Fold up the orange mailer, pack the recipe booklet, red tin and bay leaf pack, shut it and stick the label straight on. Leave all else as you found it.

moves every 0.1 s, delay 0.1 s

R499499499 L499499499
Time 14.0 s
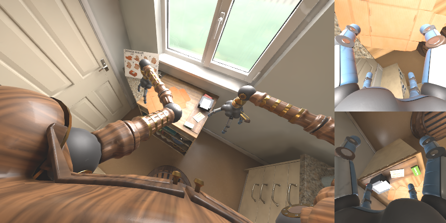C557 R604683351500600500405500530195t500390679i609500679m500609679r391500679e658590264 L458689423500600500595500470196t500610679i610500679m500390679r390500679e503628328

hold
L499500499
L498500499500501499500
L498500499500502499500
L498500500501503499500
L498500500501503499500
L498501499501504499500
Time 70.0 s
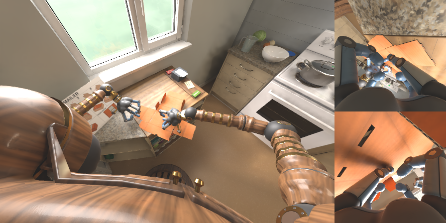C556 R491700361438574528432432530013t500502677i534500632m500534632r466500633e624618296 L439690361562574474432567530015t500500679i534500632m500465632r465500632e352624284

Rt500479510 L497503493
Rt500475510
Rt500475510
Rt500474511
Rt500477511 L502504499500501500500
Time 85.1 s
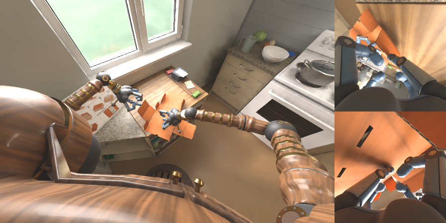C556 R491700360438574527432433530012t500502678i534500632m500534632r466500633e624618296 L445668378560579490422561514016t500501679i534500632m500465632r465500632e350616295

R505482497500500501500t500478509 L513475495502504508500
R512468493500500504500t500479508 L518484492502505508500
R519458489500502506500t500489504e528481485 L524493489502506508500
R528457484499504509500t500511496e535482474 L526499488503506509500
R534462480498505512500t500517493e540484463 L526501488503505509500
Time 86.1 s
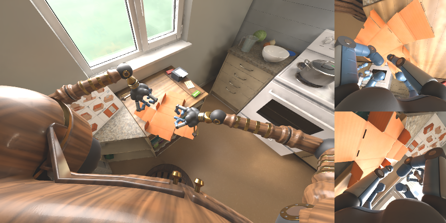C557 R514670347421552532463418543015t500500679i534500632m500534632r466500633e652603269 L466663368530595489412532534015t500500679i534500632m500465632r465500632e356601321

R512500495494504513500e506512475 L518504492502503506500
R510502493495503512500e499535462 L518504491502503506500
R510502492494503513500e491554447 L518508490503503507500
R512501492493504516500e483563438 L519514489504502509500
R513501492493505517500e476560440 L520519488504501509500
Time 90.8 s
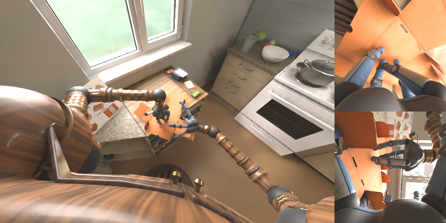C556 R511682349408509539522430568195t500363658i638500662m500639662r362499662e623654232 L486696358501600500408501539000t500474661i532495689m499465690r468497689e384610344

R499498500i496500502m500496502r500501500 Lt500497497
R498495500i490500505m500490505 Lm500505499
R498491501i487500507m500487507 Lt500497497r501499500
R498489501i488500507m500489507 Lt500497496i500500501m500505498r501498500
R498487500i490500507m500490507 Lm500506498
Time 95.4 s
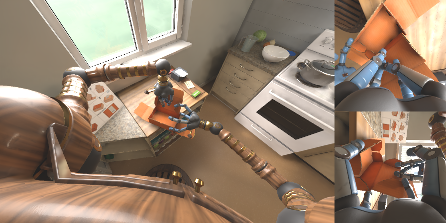C557 R510669350409510539521429568149t500401678i572500679m500569679r391506676e631647235 L494659378500600500408500538000t500473661i525495688m499465689r472497688e393590357

L512523530e519508507
L510529524r493500502e516512504
L508533520t500499499r491500502e515515502
L507533517m500502500r490500502e514516501
L506531514r490500502e513515500
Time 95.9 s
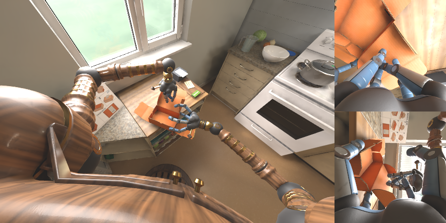C557 R510669349409510539521430568149t500401678i572500679m500569679r391506676e631647235 L499673393499600499408500538000t500473661i525495688m499465690r471496689e402596360

L505528512t500495496m500503500e512513500
L503525509m499504499r497500501e510511500
L502523505t500496497r503500500
L501514501t500498498i509500501m500504499r505500499
Lt500499499i512500502m500505499
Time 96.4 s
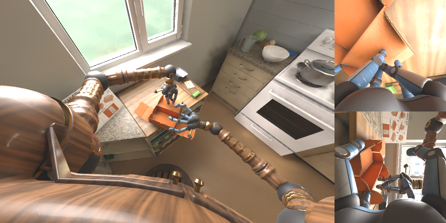C557 R509669349409510539522430568149t500401678i572500679m500569679r389503675e630647235 L502686399499600499408500538000t500471660i522494687m499464690r464496691e406601360

Lt500501500i514501502m500504499
Lt500499498i516501502m500504499
Li517501502
Lt500496497i518500501
L499504498t500495495i515500501m500502499
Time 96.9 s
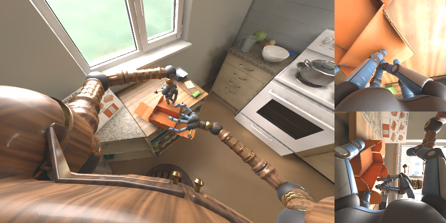C557 R509669349409510539522430568149t500401678i572500679m500569679r389503675e630647235 L502686399500600500408500538000t500473660i525495686m499465690r468496689e406601360

Lt500497497i513500502
Lt500500499i516500504m500501500
Li514501504m500501500
Lt500498498i517501505
L499500497i514501505
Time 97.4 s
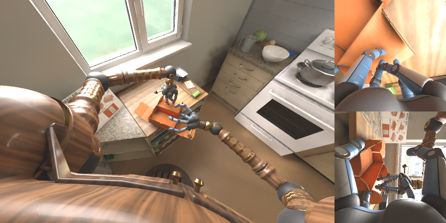C557 R509669349409510539522430568149t500401678i572500679m500569679r389502675e630647235 L502686399500600500408500538000t500472660i527495685m499463690r468496689e406601360

L498491495t500498498i518501506
L497479493t500498498i513500505
L496465489t500497498i512499504m500502500
L493455484500500499500i505499502e486480501
L489455475499500498500t500496497i503499501e479482497
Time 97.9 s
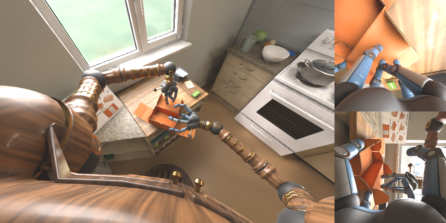C557 R509669349408510539521430568150t500400678i572500679m500569679r393504677e631647235 L500673395500600501408500538000t500471659i542495691m499462691r468496689e401596359

L484459467499499498500t500499499i493499499m500504499e475486493
L481464462498500497500i491499498e470491488
L479467460498500497500i491500498e468493485
L475471460497500496500m500502500e466496481
L471475462496499495500t500499499e461500475
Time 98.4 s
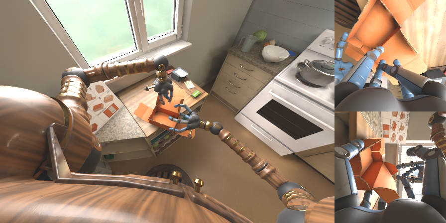C557 R510669349408510539521430568150t500400678i572500679m500569679r393504677e631647235 L490655376507600499408507538000t500471660i533495689m499463690r468496689e384591352

L461485473495498492500e453508462
L452496485495497490500i499500500m500505499
L447505494495497488500t500499499
L447511500495496487500
L449517506495495487500e466525439
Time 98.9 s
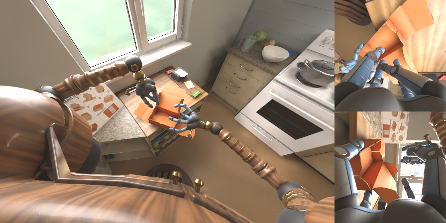C557 R510669349408510539521429568150t500400678i572500679m500569679r393504677e631647236 L466654370527596492409528531000t500472660i532495689m499463691r468496689e358600324

L452522510495495487500m500504499e477524446
L455525513496495487500
L456527515497495487500t500499499
L457527515497495488500m500502499
L460526514497495489500
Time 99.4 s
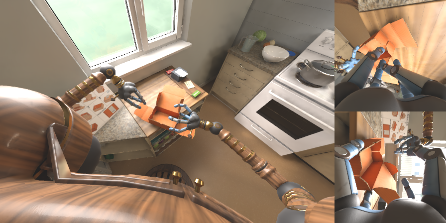C557 R510669350408510539521430568150t500400678i572500679m500569679r394504677e631647236 L442667378551585489417552520000t500472660i532495689m499464690r468496689e350615297

L468521511498495491500m500501500e502514483
L476515508499496493500m500503499
L487508504499498497500
Lm500501500
Lm500503500
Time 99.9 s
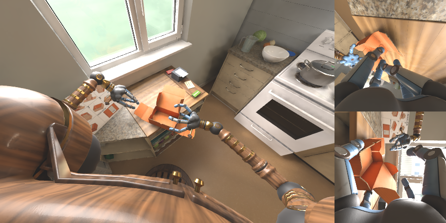C557 R510669349408510539521430568150t500400678i572500679m500569679r394504677e631647236 L431674382561578489423562514000t500471660i532495689m499464690r468496689e351620292

hold
Lm500501500
Lm500502499
Lt500501500i499500499r501500499
Lt500505504i487502490m500514490r508501492
Lt500514511i495504474m501509473r505503473
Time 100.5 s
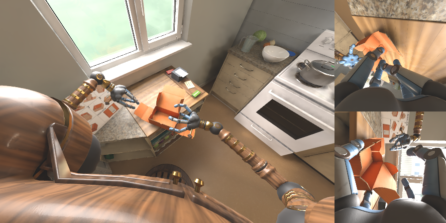C557 R510669349408510539521430568150t500400678i572500679m500569679r394504677e631647236 L431674382561579489422562514000t500473660i528495687m499467688r472496688e351619292

Lt500519513i502505454m501503452r497503453
Lt500524516i514503454m501494451r492503452
Lt500523515m501501464r488501470
Lt500514508m500497483r491501488
Li504500496m500497496r494500497
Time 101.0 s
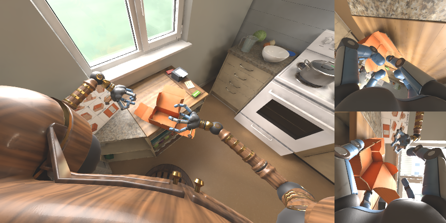C557 R510669349408510539521430568150t500400678i572500679m500569679r394504677e631647236 L431674382561579489422562514012t500498678i533500634m500467635r468500633e351619292

Lm500498497
Lm500499498r499500499
R501501499 Lt500499500
hold
hold
R500499498
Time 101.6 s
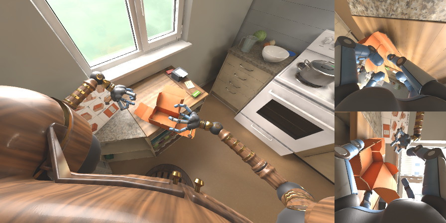C557 R510670350408510539521430568150t500400678i572500679m500569679r394504677e631647236 L431674382561579489422562514015t500500679i534500632m500465632r466500632e351619292

hold
hold
L498511502500499499500
L495524505500499498500
L495536506500498497500e511516500
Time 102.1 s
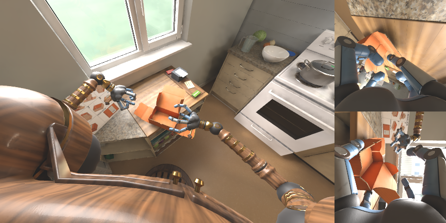C556 R510670349408510539521430568150t500400678i572500679m500569679r394504677e631647236 L430678383561578489423562513015t500500678i534500632m500465632r466500632e353622292

L496541505500498497500e512517500
L501539501500499498500e512517500
L509532496500500499500e511515501
L518517492500503500500
L524502490500505500500
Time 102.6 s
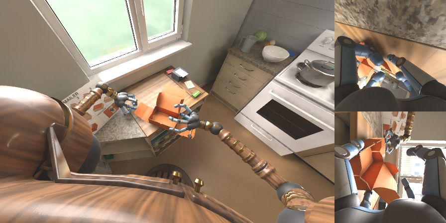C557 R510670349408510539521430568150t500400678i572500679m500569679r394504677e631647235 L432697384565575489426566512015t500500678i534500632m500465632r466500632e359630292

L522487491500507500500
L517476493500509500500
L516470494498508500500e497486519
L518470492495505500500e498486519
L519473492493501499500e500491515
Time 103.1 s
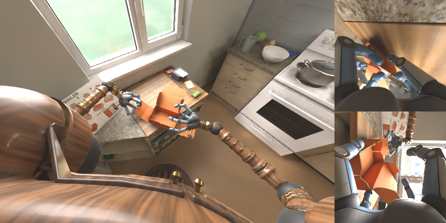C557 R510670349408510539521430568150t500400678i572500679m500569679r394504677e631647235 L442688379563574479428567521015t500500678i534500632m500465632r466500632e358626299

L520477492490497498500
L519482492489494497500
L518486492490494496500
L518489491491494495500
L520491491491494495500
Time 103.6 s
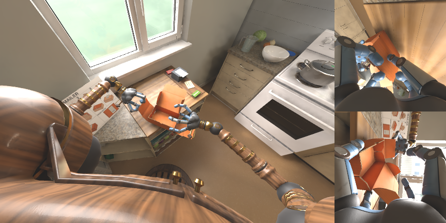C557 R510670349409510539521430568149t500400678i572500679m500569679r394504677e631647235 L452677375568567471430572503015t500500679i534500632m500465632r466500632e360627301

L519492491492495495500e506507500
L516494492491495496500
L509496495482486503500
L504498498471477510500e496492505
L501499499465473514500e493486508
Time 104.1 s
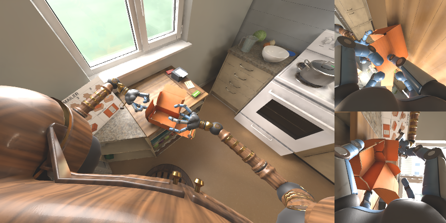C557 R510670349409510539521430568149t500400678i572500679m500569679r394504677e631647235 L459674372575559469433569471015t500500679i534500632m500465632r466500632e360628301

L500500499464472515500
L500499499464471515500t500501500e493486507
L501499498463471515500
L501499498463471515500e493484508
L501499499463470515500t500499500
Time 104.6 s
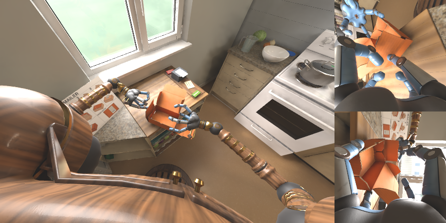C557 R510670349408510539521430568149t500400678i572500679m500569679r394504677e631647235 L460675372574559468456507410016t500501679i534500632m500465632r466500632e356619304

L500499499463470515500e492480509
L501499498463471515500
L501499499469475513500
L501499499483486507500
Lt500501501
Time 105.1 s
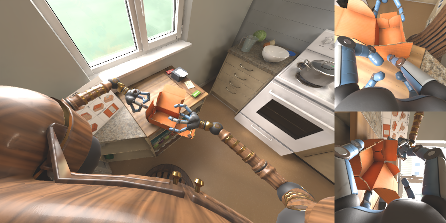C557 R510670349409510539521430568149t500400678i572500679m500569679r394504677e631647235 L460674372574559469510444418014t500499678i534500632m500465632r466500632e353610308

hold
hold
Lt500502501
Lt500501500
L501498498
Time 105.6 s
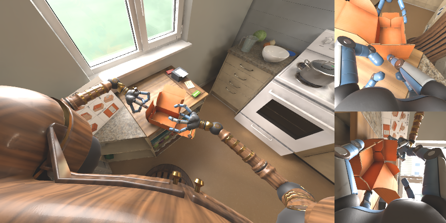C557 R510670349408510539521430568149t500400678i572500679m500569679r394504677e631647235 L460674372575559469511443419015t500499679i534500632m500465632r466500632e353611308

Lt500502501
Lt500502501
hold
hold
R500501499 L506498487498501495500
R500502499 L512496477496501491500e503516487
